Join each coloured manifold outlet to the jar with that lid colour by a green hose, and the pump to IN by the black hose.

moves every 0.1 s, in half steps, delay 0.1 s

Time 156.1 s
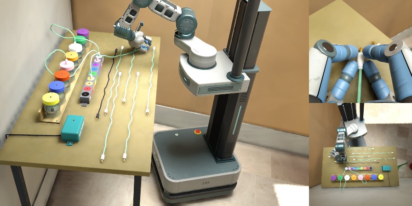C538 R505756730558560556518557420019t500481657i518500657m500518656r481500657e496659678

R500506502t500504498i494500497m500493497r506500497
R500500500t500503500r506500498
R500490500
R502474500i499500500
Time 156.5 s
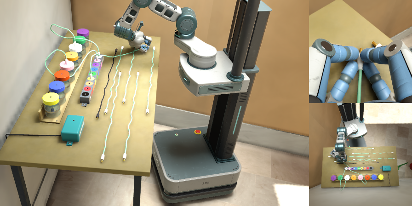C538 R506756730558560556518557420016t500484655i513500653m500518656r481500656e496659678

R500454496500502500500
R495436490
R493442489
R495468492
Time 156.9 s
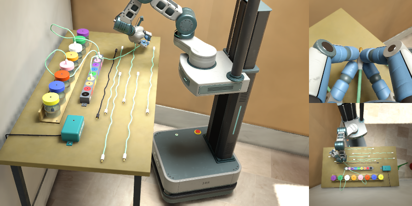C538 R505746729558560555517557420015t500484655i512500653m500518656r481500656e499653677

hold
hold
hold
hold
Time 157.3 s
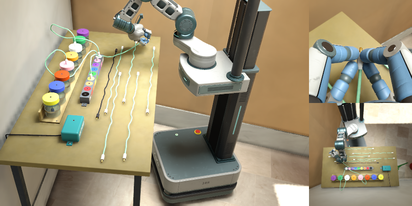C538 R505744728558560555518557420015t500484655i512500653m500518656r481500656e500651676

hold
hold
hold
hold
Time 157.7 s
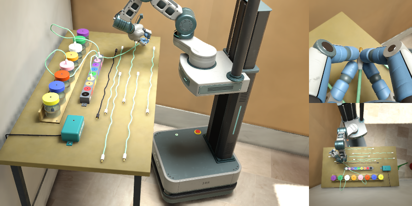C538 R505744728558560555518557420015t500484655i512500653m500518656r481500656e500651676

hold
hold
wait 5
R495480490
R488460477498500502500
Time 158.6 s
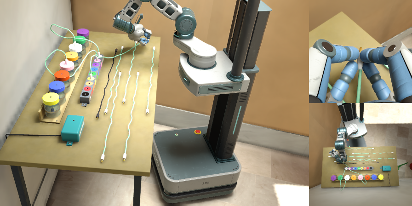C538 R505744728558560555518557420015t500484655i512500653m500518656r481500656e500651676

R474446452497498512500
R462440429494498525500
R453440407491500535500
R450446396487500541500e584442477
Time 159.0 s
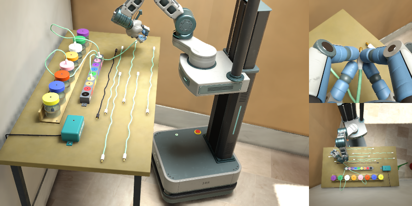C538 R499734719552566554513556419015t500484655i512500653m500518656r481500656e506642671

R449454388485500543500
R451460388484500547500
R449464384482500550500
R451466384480502550500
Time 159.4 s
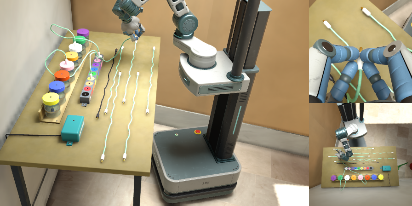C538 R488724697528583548497551414015t500484655i512500653m500518656r481500656e524631667

R453468383480504550500
R451468384478504550500
R450470380478502548500
R451472382476504546500
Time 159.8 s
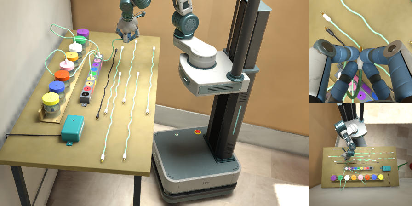C538 R477718673497593537480535409015t500484655i512500653m500518656r481500656e538625667

R450476380475504544500
R451476382475506542500
R449478382477506540500
R447480382477506536500
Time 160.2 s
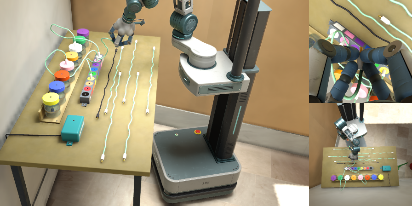C538 R466712648468592523469512406015t500484655i512500653m500518656r481500656e542624666

R445482382476504532500
R445484382476504530500e474516452
R443486382478506526500
R441490386478506522500
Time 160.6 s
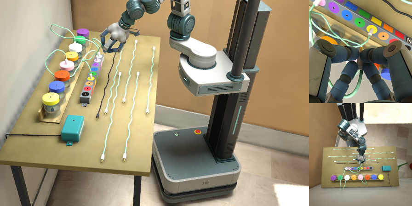C538 R454708623448585510465490407015t500484655i512500653m500518656r481500656e537625658

R435494385479504518500
R431496387481504514500
R429500391483506511500
R423506394483506509500
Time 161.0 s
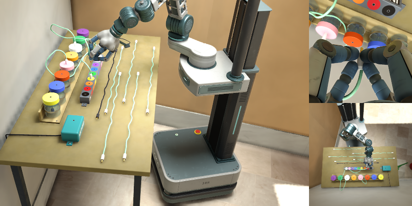C538 R440706599438578501463472411015t500484655i512500653m500518656r481500656e528630643

R418514398484504505500t500501500i499500500r507500497
R414520402486504503500
R412530407486504503500m500493497
R411538413488504501500m500492497
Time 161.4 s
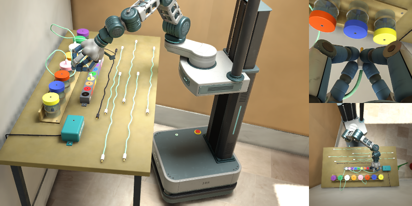C538 R424708577435576495461461417014t500485655i511500653m500518656r481500656e515638626

R414548427490504499500e434574431
R425556440492502499500m500492497r508500497
R449556464t500501500i499500500
R471546484
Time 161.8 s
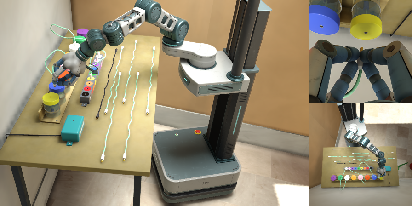C538 R407718561435576491458455421014t500485655i511500653m500518656r482500656e501652611

R488528497
Ri499500500m500491497
hold
Rt500501500
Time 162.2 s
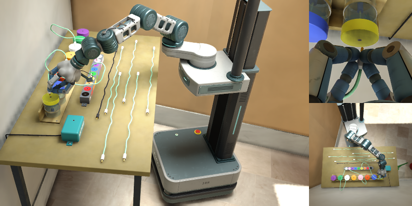C538 R403724558435575491459455421014t500486655i511500653m500518656r482500656e498657608

Rm500491496r509500496
Ri499500500
hold
hold
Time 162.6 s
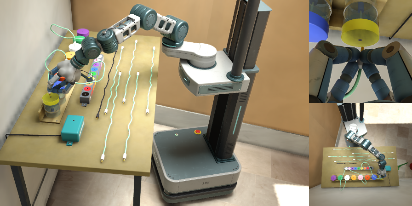C538 R403724559435575491459455421013t500486655i510500654m500518657r482500656e498657608

R500504502506502502500t500501499i498500499
R500508502512502503500
R502512500
R502514500504500500500t500501500
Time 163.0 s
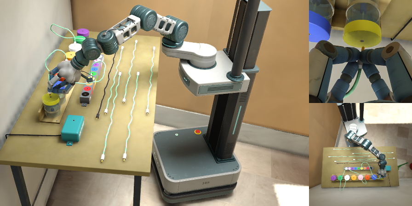C538 R403725559434575494458457420013t500486655i510500654m500518657r483500656e498658606

R500514504
R500512500
R500510500
R500508500m500490496
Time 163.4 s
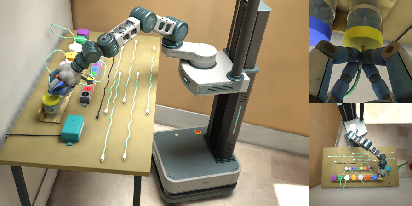C538 R403728559434575496458459419012t500486655i510500654m500518657r483500656e498659605

R500508500
hold
hold
R500506500
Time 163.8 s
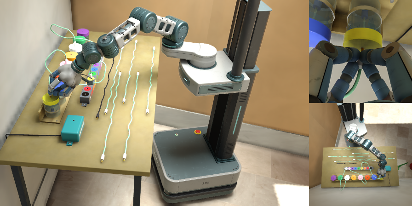C538 R403728559434575495458458419012t500486655i510500654m500518657r482500656e498659605

hold
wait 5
R500510498t500503499i497500499m500488495r511500496
R500514498t500507497i491500495m500482491r517500492
R500518498t500507496i490500494m500481490r519500491
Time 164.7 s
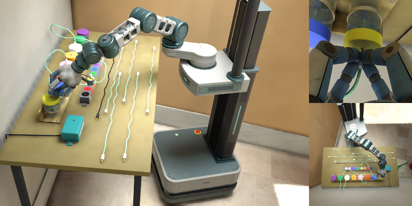C538 R403728559434575495458458419012t500487655i509500654m500517657r482500656e498659605

R500518498t500507496i490500494m500480489r519500490
R502518500
hold
R500516500
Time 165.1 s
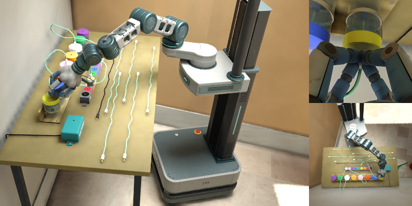C538 R403729559433574495459458419009t500489654i507500653m500517657r483500656e498660605

hold
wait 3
R498508500t500505497i493500495m500482490r517500491
R496502500502500496500t500498500i501500500m500492495r508500496
R492498499499500486500t500490503i512500504m500503500r497500500
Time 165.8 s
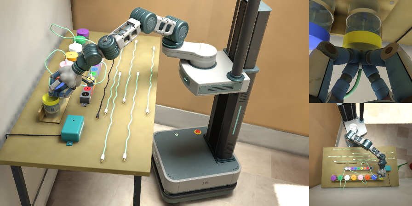C538 R403729559433574495459458419009t500488654i507500652m500517657r483500656e498660605

R488494497496500476500t500488503i516500505m500508501r492500501
R486492497496500470500i514500504m500508501r492500501
R488490499494500472500m500507500r493500501
R492492499497500482500m500502500r495500501
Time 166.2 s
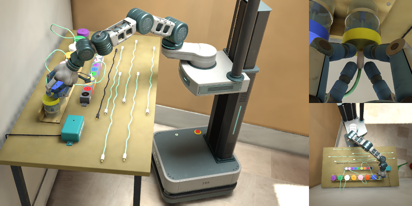C538 R401729559444583494453463420027t500477657i521500657m500523658r477500657e493661604

hold
Rm500499500
R500500502r499500500
hold
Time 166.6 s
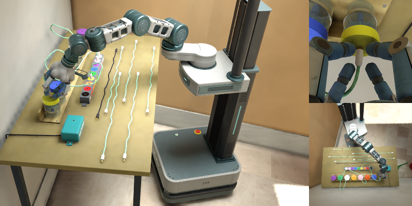C538 R401728558451587493450465421031t500476657i524500658m500525658r473500658e491662603

Rr501500500
R500502500t500510500i489500500m500489500r511500500
R500506500t500511500i488500500m500488500r512500500
R500508502498500500500t500508500i495500500m500492500
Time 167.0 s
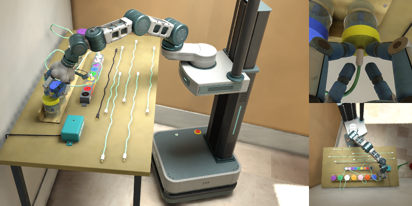C538 R401728559451587493450465421026t500478657i522500658m500523658r476500658e491662603

R502510500t500507496i489500494m500488494r513500494
R504514500t500516491i475500485m500473484r528500484
R504516496t500523485i465500475m500461472r540500472
R506520496t500523484i464500471m500457466r544500466
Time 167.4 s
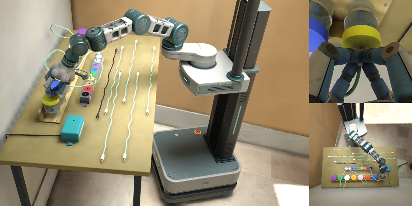C538 R400728559450586492450464421007t500490654i510500654m500516657r482500658e491662604

R508526493502498498500
R508530495i466500472m500459467
R506536496
R506542496
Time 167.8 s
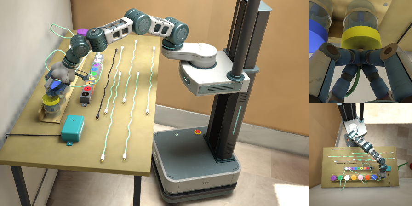C538 R401729559448585492451463421005t500491654i508500654m500515657r483500658e491662604

R504546496
R504544498
R504544498
hold
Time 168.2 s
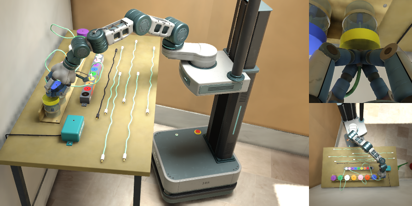C538 R401730558448585491451462421005t500491654i508500654m500515657r483500658e491662604

hold
R504522500
R504502500
R502496500
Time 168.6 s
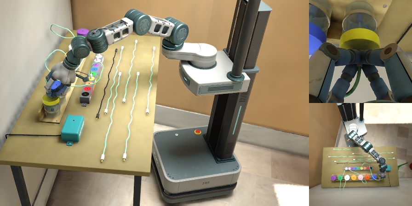C538 R401730558448585492451463421005t500491654i508500654m500515657r483500658e491662604

R504492500
R504496500
R504500500
R504502500
hold
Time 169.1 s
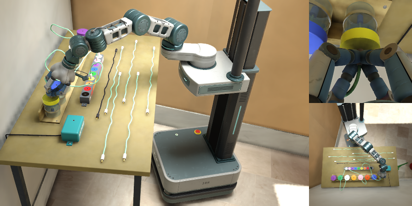C538 R401729558450586492451464421005t500491654i508500654m500514657r483500658e491661604

hold
R500500500t500519487i470500476m500463471r539500470
R500498500t500506495i486500490m500479486r523500485
R514488503t500490502i508500501m500501498r501500497
R534474503498502498500t500485504i516500504m500510501r493500500e522476518
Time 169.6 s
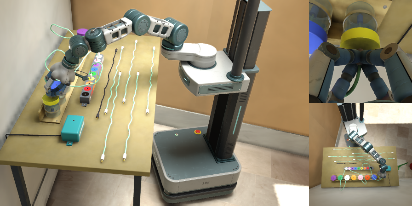C538 R401729558450586492451465421007t500490654i509500654m500515657r483500658e491662604

R569460507490508495500m500511501r492500500e539454541
R595456509481516491500t500493502r492500501e557440562
R613464511471526486500m500503500r497500500
R621474510460532481500i502500500
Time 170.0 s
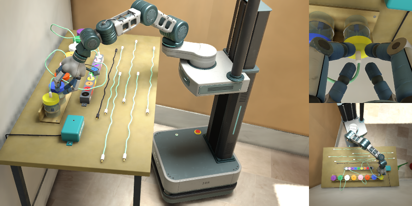C538 R416722559452587488443459428031t500476658i523500658m500525658r475500657e498653611

R621484509456536475500
R615492509456538471500
R607498510455538469500
R601502510457538467500
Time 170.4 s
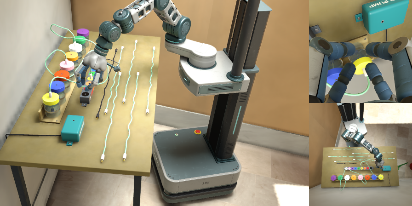C538 R440719560461588472422452460031t500475658i524500658m500525657r475500657e511642627

R597506514457538465500
R594512517459538463500
R592518523461538461500
R589522529461536459500
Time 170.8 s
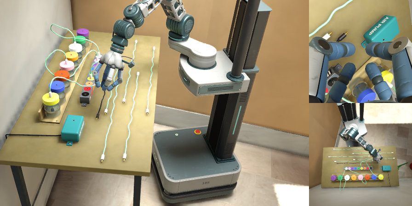C538 R461720563471585456406466497031t500475658i525500658m500525657r475500657e521635640

R585528535462536457500e530492554
R582530542464534455500e528502552
R582532550466534455500e524498548
R583532556466532453500e518498547
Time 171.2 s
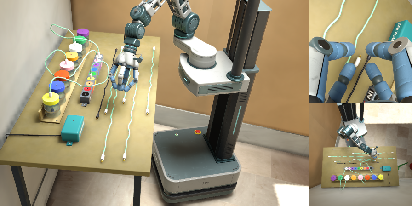C538 R478726570482578440404498526031t500475658i525500658m500525657r475500657e528633651

R587534561468530450500e518504547
R591534565470530450500e511508541
R593544561472526454500e496516530
R584554548477522458500e477532516
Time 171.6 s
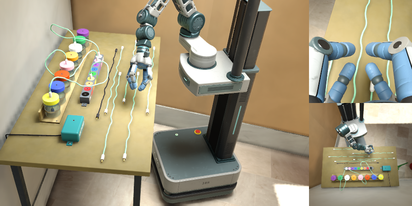C538 R498732582491567427417536543031t500475658i525500658m500525657r475500657e532633660

R560558523484514469500e464540497
R532552503490508481500e459546485
R510536495
R502514498
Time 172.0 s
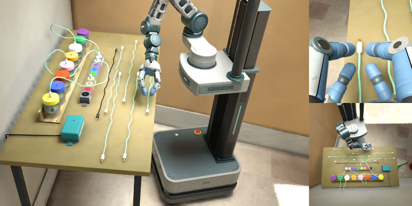C538 R508743586496560420431556546031t500475658i525500658m500525657r475500657e527641661

R500500500500500500500
hold
hold
R500500500
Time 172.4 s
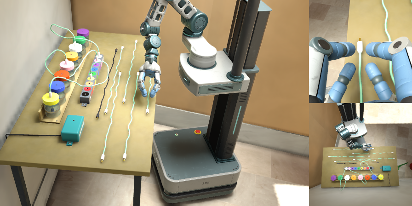C538 R508744585496560420431556546031t500475658i525500658m500525657r475500657e525642660

R502502496
R500512478
R499524456
R497534442500498498500
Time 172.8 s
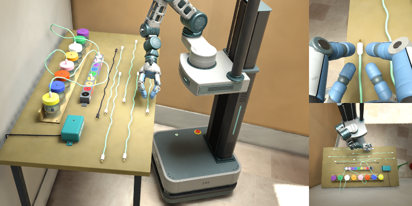C538 R508745583496560420431556546031t500475658i525500658m500525657r475500657e524643659

R499540442
R499540458
R500534476
R499526490
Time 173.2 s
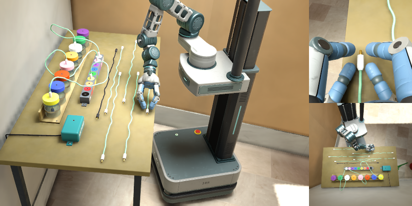C538 R508753572498560420431557545031t500475658i525500658m500525657r475500657e519649648

R500518498
hold
Rr498500502
R500508500502500500500m500504502r497500502
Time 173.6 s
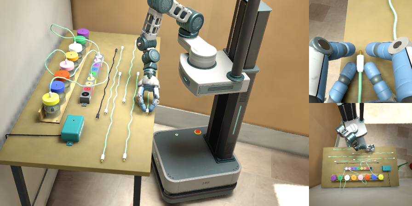C538 R508756572497560420431557545027t500475658i525500658m500522656r478500656e517652646

Rr496500503
Rm500506503r495500503
Rt500511500i489500500m500493502r507500502
R500512502t500503499i495500498m500499500r501500500
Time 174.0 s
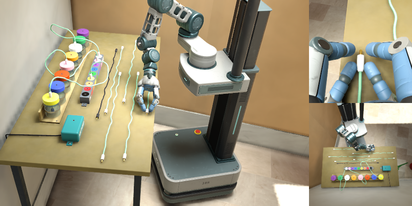C538 R508756572497560420431557545026t500476658i524500658m500521656r479500657e517652646

Rt500504497i493500496m500496497r505500497
Rt500501497i495500496m500496496r505500496
R500508502
R502502502i498500499r504500498
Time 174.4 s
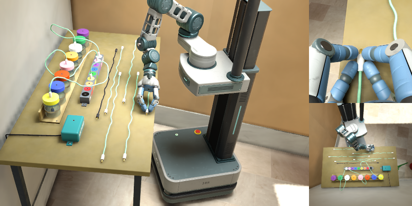C538 R508756571497560420431557545017t500482655i515500654m500518655r482500656e517653645

R502490502
R500476502
R496454502t500501500i499500500m500495498r506500498
R488436505
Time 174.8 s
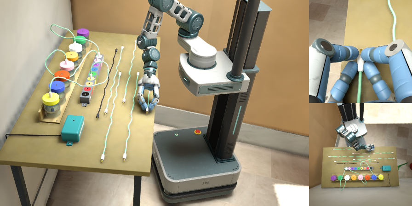C538 R508753572497560420431557545018t500483655i514500654m500519655r482500656e518650646

R486442505m500494498e533460534
R494468502t500501500i499500500r506500497e520480519
hold
hold
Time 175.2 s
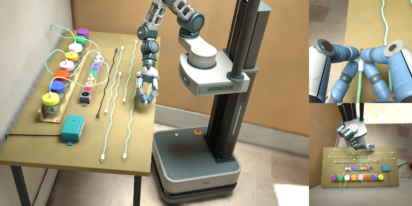C538 R506743573497560420431557545017t500484655i513500654m500519656r482500656e523643652

R498502500
hold
hold
hold
hold
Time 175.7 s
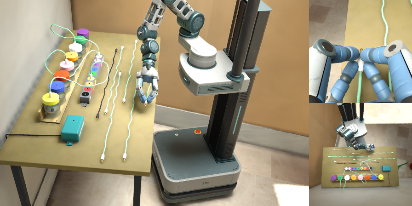C538 R506744572497560420431557545017t500484655i513500654m500520656r483500656e523643651

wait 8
R496480502
R486460505502498504500
R463452515510492521500
R442458525519484539500
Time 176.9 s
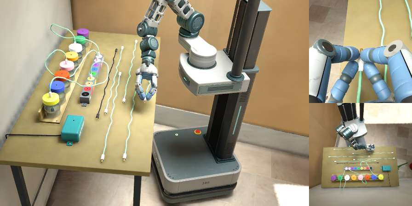C538 R504739573497561421429554545017t500484655i513500654m500520656r483500656e525640653

R432470529524480548500
R432482531528478550500
R436490529530476550500
R442494527532474550500
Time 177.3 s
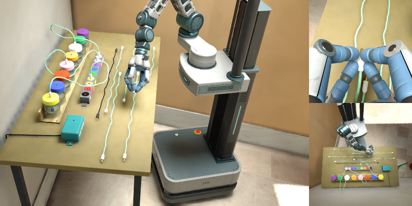C538 R490733580485571432410519540017t500484655i513500654m500520656r483500656e531634658

R446496526534472547500
R448496526536472547500
R448496524536472545500
R450498524538472543500
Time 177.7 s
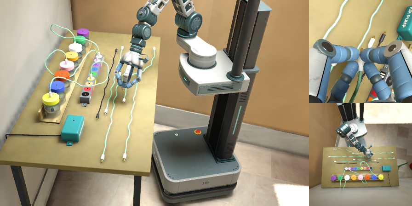C538 R478733586472579446404479520017t500484655i513500654m500520656r483500655e533631658

R450500524539472541500e505504486
R450500522541470539500
R450500522543470537500
R447502520543470537500
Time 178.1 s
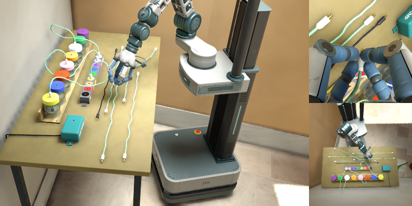C538 R468733592459582461413452490017t500484655i513500654m500520656r483500655e534631655

R443504521545470535500
R441506521547470532500
R437508519549472530500
R433512515549472530500
